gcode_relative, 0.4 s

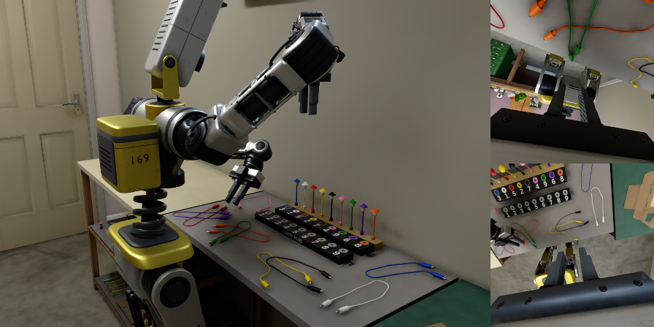R 343 -213 471, 0 0 -100, 0 -100 0, 25. L 304 106 134, -72 -20 -67, 26 -96 0, 25. Base. Camera -415 -1078 643, 53 81 -27, 84 -55 -1

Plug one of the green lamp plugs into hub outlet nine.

T2 G91 G1 X-0.5 Y-1.4 Z-28.9 A0.0 B0.1 C-0.5 S24.9
